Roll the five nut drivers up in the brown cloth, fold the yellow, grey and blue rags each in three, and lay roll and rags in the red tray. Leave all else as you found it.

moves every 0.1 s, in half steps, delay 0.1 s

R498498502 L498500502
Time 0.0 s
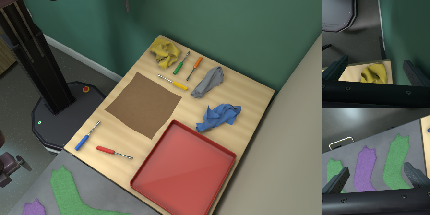C561 R385733311500600500572500569110e343692387 L476742527500600500572500569110e391699504

R498500506500496500500 L498500494
R496502514500492500493 L498502482500500500493
R492506526500486500500 L496504468e492496514
R490510536500478500488 L496506456500500500494
R490512542500474500500 L496506446
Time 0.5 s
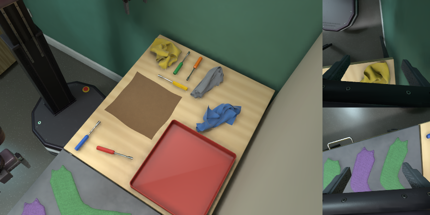C561 R384735315500600500566500575098e341694390 L476743521500600500572500569097e390699506

R488512546500472500494 L497508440500500500495
R488514548500470500500 L497508436
R488514548500468500495 L497508436498500500494
R488514548500470500500 L497508436
R488514548500470500494 L497508436498500500495
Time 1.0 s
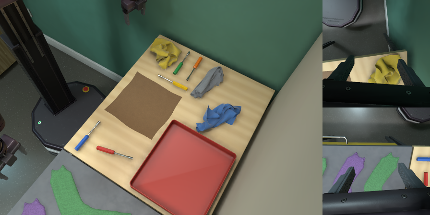C561 R381738328500600500542500591086e335699400 L475745504500600500572500570086e388698510

R488514548500470500500 L495508436
R488514548500470500495 L495508436500500500494
R488514550500470500500 L497508436
R488514548500470500494 L497508436498500500495
R488514548502470500500 L497508434
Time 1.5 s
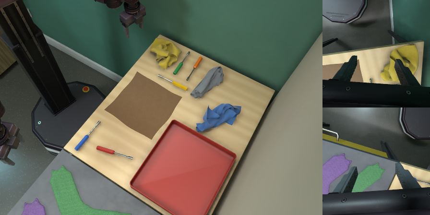C561 R378743340500600499515501599070e329701412 L475748486500600501572500570070e391698515

R488514548502470500495 L497508434498500498494
R488514548500470500500 L497508436500500498500
R488514548500470500494 L495508436500500500494
R488514548500470500500 L497506436
R488514548500470500494 L497506436498500500495
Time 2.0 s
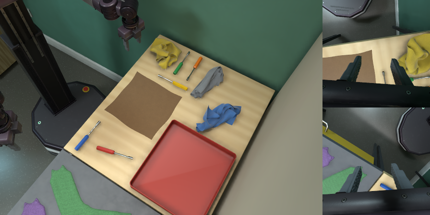C561 R375747353500600500486500599059e323702424 L474750468500600501572500570058e399699516

R488514548500470498500 L497508434
R488514548500470498500 L497508434
R490510536500478500500 L496504452e532506482
Le524502492
R498500504500498500500 L498500498
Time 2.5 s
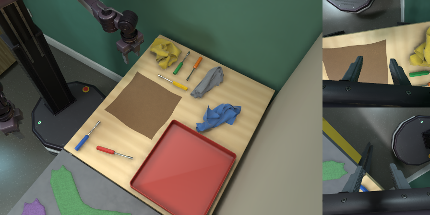C561 R372750364500600500463500593053e317700435 L474752453500600500572500570053e408701511

R498502508500494500495 L498500490500500500494
R492508528500482500500 L496504464
R488512542500474500489 L496506444500500500489e532504466
R488514548500470500500 L497506436e534504458
R488514548500470500485 L497506438500500500486e526502456
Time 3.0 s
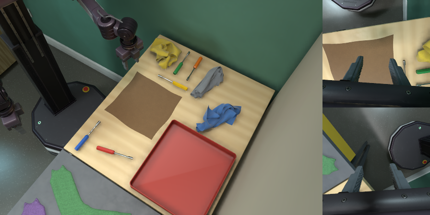C561 R371752370500600500449500586049e314698440 L473753443500600500572500570044e413702508

R488514544500472500500 L495506440e518500454
R490512538500476500497 L494506448e514498458
R492508530500482500500 L496504462e508498468
R494504520500488500500 L498502476e504500478
Le502500488
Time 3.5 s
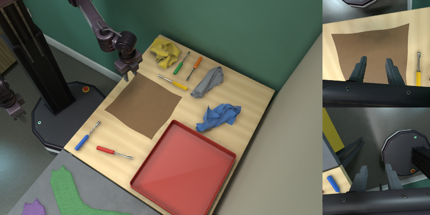C561 R368755380500600500431500572035e307694446 L473755429500600501572500570037e419702497

L498498500498500500497
R500500502 L500498502
hold
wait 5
R498498502 L498498504
hold
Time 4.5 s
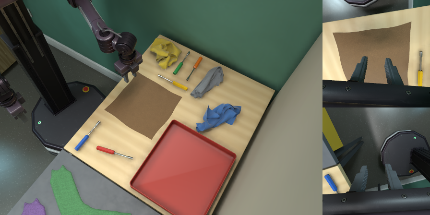C561 R368756381500600500430500571035e306694447 L473755429500600500572500570034e419702496

hold
hold
B502501502
B509505509
B520511519
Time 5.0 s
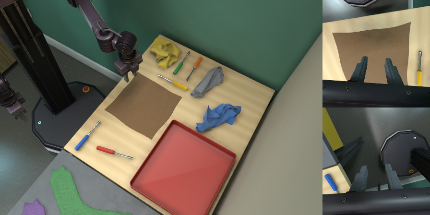C561 R368756381500600500430500571035e306694447 L473755429500600500571500570034e419702496

B532518529
R510500500 B540523537
B545526543
B546527544
B543525541
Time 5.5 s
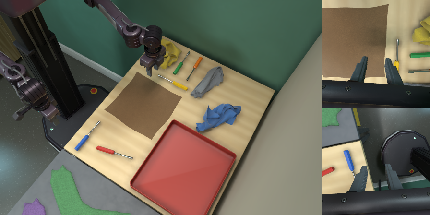C561 R404756377500600500421500561035e329694435 L501756439500600500562500579034e435702498

B537522536
B529517528
B518510518
B507503507
hold
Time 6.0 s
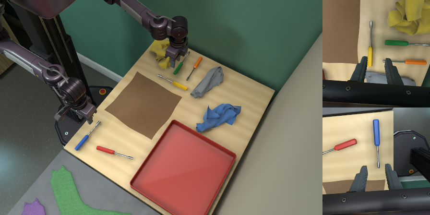C561 R432756378499600499415500553035e354693427 L522756450499600499553501585034e452702502

hold
hold
hold
hold
hold
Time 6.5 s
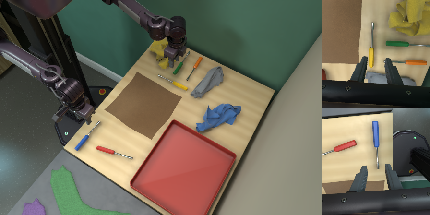C561 R430756378500600500415500553035e354694427 L520755449500600500553500585034e452702502

hold
hold
hold
R498510500 L496510498
R498526500500500500497 L496526496500500500497
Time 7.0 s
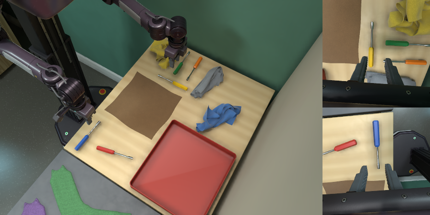C561 R430756378500600500415500553035e355694427 L521755449500600500553500585034e452702502

R496540500500502500500 L494540494500498500500
R494550500 L490550492
R492554500 L488556492500498500496
R492556500500502500500 L490556492500496498495
R494552500500502500495 L492552494
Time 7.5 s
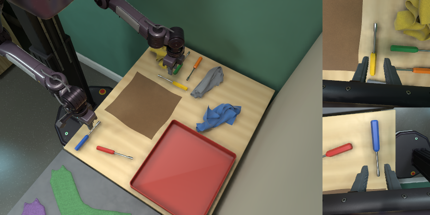C561 R430767378500600500416500554031e356694428 L519767447499600500552500586030e448701495

R496548500500502498500 L494548496500498500500
R498542500 L496542498
R500536502 L498538500
R498532502 L500534502
R498530502 L500530500e504498496
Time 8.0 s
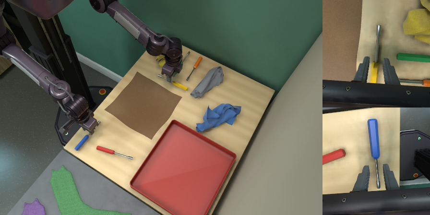C561 R429781377500600500416500555026e359695427 L518781446500600500550500586026e446700488

R498526500 L498524502
R500520500 L498520504
R498514502 L500514502
R500508502 L500508502
R498504502
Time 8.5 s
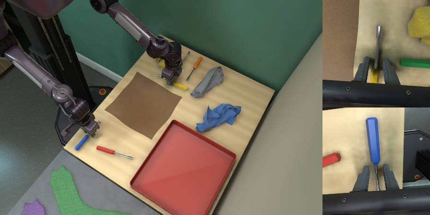C561 R429787377500600500416500555026e361696426 L518787446500600500550500586026e446700487

hold
hold
hold
R500498502500500500473 L498500500500500500474
hold
hold
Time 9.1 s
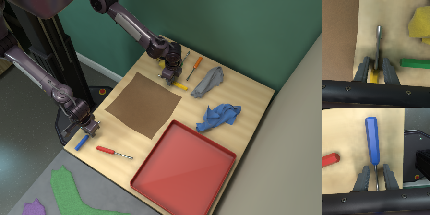C561 R429787377500600500416500555026e361696426 L518788446500600500550500586026e447700487

hold
hold
hold
hold
hold
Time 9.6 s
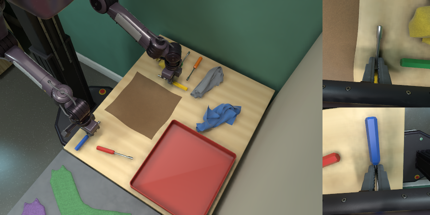C561 R429787377500600500416500555006e361696426 L518787446500600500550500586006e447700487

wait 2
R500492500 L498488502
R500486500 L498478500
R500478500 L496468498500502498500
R500472500 L494462498500506498500
R502472500500502502500 L494464496500510500500
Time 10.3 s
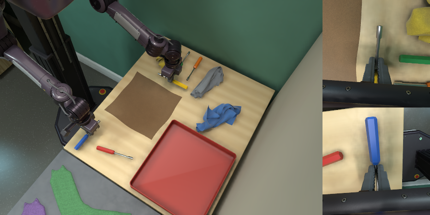C561 R429784377501600500416500555006e361696426 L518782445501600500551500586006e446700489

R504476502 L494470492500514500500
R504480500 L490480488500524500500
R504482498498498500500 L488486484500532500500
R506484498 L484488480500534500500
R506484498 L482486478500536500500
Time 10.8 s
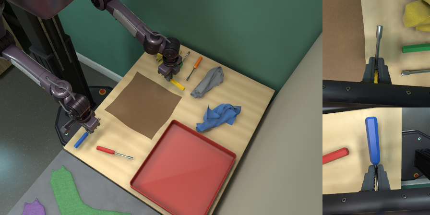C561 R431778377499600499416500555006e359696426 L515776442501600500568499573006e446701493

R508486498 L480488476500536500500
R508488498 L480490474500536500500
R508488498 L478492472498536500500
R508488498 L478492470498536500500
R508490498500498500500 L478494470500536500500
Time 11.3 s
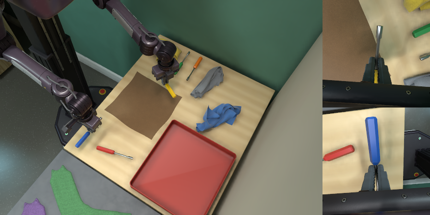C561 R433775376499600499416500555006e360696424 L510774434501600500589500545006e446701495

R510492498 L480496472500534500500
R512492498 L480498474500534500500
R510492498 L480498474500536500500
R510492498 L480500474500536500500
R514492498 L480502474498536500500
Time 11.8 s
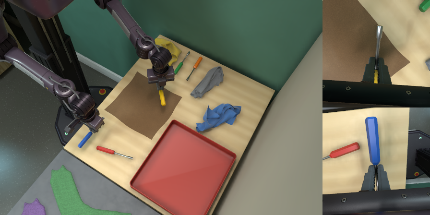C561 R436773375499600500416500554006e362697423 L505773426501600500599499513006e448701494

R514492498 L480506472498536500500
R514494498 L478508472500536500500
R516494498 L478510472500536500500
R518494498 L480512474500536500500
R518494498 L484514476500536500500
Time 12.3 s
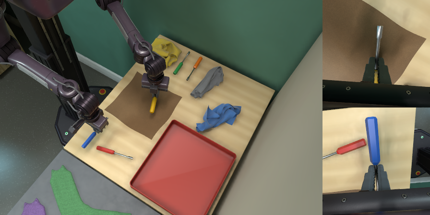C561 R441771374499600500416500554006e364698420 L499776418501600500598499478006e450701492

R518494498 L484516480498536500500
R520496498 L488516484498534500500
R520498498 L490516488500532500500
R520496496 L494518494500522500500
R520498498 L496520498
